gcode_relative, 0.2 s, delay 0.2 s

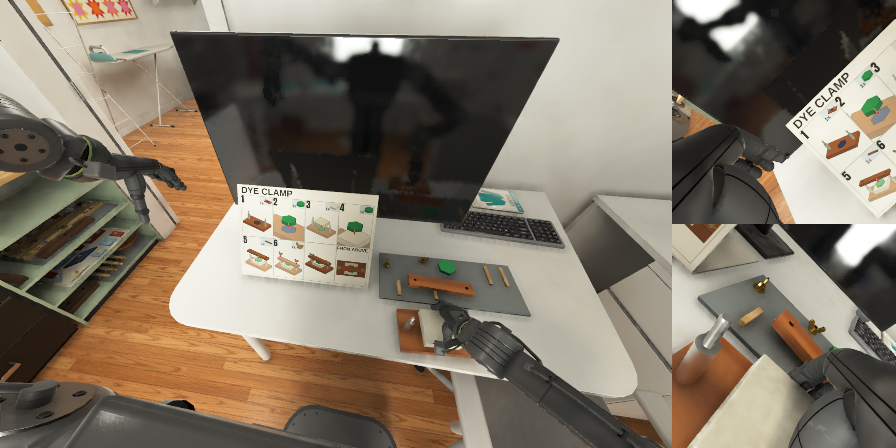R 391 -217 48, 1 0 -100, 100 10 1, 81, tips 12 -16 101, 17 93 102, 3 90 105, -11 91 102, -24 86 87. L 403 401 382, 0 0 -100, -100 0 0, 81, tips 13 10 103, 18 -89 104, 3 -90 105, -11 -90 102, -24 -88 86. Base. Camera 131 15 663, 69 12 -72, 17 -99 0

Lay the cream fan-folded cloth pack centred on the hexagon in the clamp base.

T1 M100 (thumb) 0.1 -1.3 -1.6
T1 M100 (index) 0.5 6.4 -4.9
T1 M100 (middle) 0.0 1.3 -0.7
T1 M100 (ring) 0.0 1.4 -0.6
T1 M100 (little) 0.0 2.3 -1.5
